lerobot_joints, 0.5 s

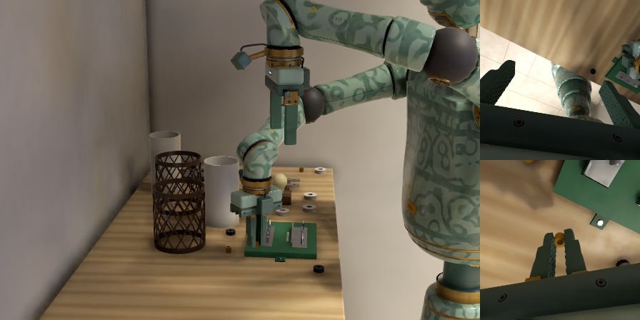R joints 82 2 -95 60 -128 96 -82, 520 6 960, 1 -1 -100, -92 -39 0, 13. L joints 126 36 -107 75 157 -123 80, 517 253 1279, 0 0 -100, 0 -100 0, 110. Torso joints 413. Base. Camera 802 1509 1593, -15 -95 -28, -99 16 0
{"right_j1.pos": 81.6, "right_j2.pos": 1.8, "right_j3.pos": -94.6, "right_j4.pos": 60.1, "right_j5.pos": -127.6, "right_j6.pos": 95.5, "right_j7.pos": -82.1, "right_grip.pos": 12, "left_j1.pos": 126.4, "left_j2.pos": 36.0, "left_j3.pos": -107.4, "left_j4.pos": 75.3, "left_j5.pos": 157.1, "left_j6.pos": -123.1, "left_j7.pos": 80.0, "left_grip.pos": 100, "t1.pos": 413.0, "forward.pos": 0.0, "left.pos": 0.0, "turn_left.pos": 0.0}

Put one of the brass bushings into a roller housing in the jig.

{"right_j1.pos": 87.9, "right_j2.pos": 24.2, "right_j3.pos": -100.1, "right_j4.pos": 88.5, "right_j5.pos": -123.2, "right_j6.pos": 92.7, "right_j7.pos": -110.8, "right_grip.pos": 7, "left_j1.pos": 126.4, "left_j2.pos": 36.1, "left_j3.pos": -107.4, "left_j4.pos": 75.3, "left_j5.pos": 157.1, "left_j6.pos": -123.1, "left_j7.pos": 80.0, "left_grip.pos": 100, "t1.pos": 413.0, "forward.pos": 0.0, "left.pos": -0.1, "turn_left.pos": 0.0}
